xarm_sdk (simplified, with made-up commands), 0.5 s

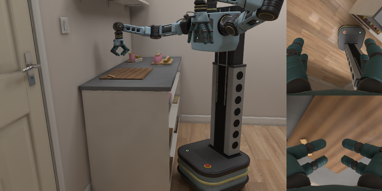R 506 -492 956, -1 -1 -100, -99 -13 1, 24, tips 19 -20 109, 19 20 109, -19 20 109, -19 -20 109. L 351 290 1094, 0 0 -100, 0 -100 0, 112, tips 19 66 131, 19 -66 131, -19 -66 131, -19 66 131. Base. Camera 1096 1297 1171, -38 -88 -27, -91 40 -4
right.set_servo_cartesian([505.7, -491.5, 956.3, 179.5, -0.4, -82.3])
right.set_gripper_position(186)
right.move_thumb(18.6, -20.3, 108.7)
right.move_index(18.6, 20.4, 109.0)
right.move_middle(-18.6, 20.5, 109.2)
right.move_ring(-18.6, -20.3, 108.9)
left.set_servo_cartesian([351.0, 289.6, 1094.4, 180.0, 0.2, 0.0])
left.set_gripper_position(850)
left.move_thumb(18.6, 66.1, 131.0)
left.move_index(18.6, -66.1, 131.0)
left.move_middle(-18.6, -66.1, 131.0)
left.move_ring(-18.6, 66.1, 131.0)
base.move(0.0, 0.0, 0.0)

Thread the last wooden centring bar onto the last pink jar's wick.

right.set_servo_cartesian([504.8, -490.6, 957.3, 179.7, -0.4, -82.2])
right.set_gripper_position(187)
right.move_index(18.6, 20.6, 108.9)
right.move_middle(-18.6, 21.2, 109.2)
left.set_servo_cartesian([349.8, 290.6, 1094.5, 179.9, 0.1, 0.0])
base.move(48.2, 23.0, 8.5)
